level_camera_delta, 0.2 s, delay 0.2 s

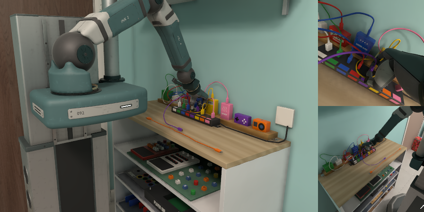R 187 339 1270, -8 97 23, 85 -5 52, 4, tips 18 33 107, 18 59 108, 7 45 63. Base. Camera 376, 0 24 97, 100 -1 0

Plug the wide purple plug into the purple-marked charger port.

R499510501500500500496t504527482i506474480m500499500 B500500500
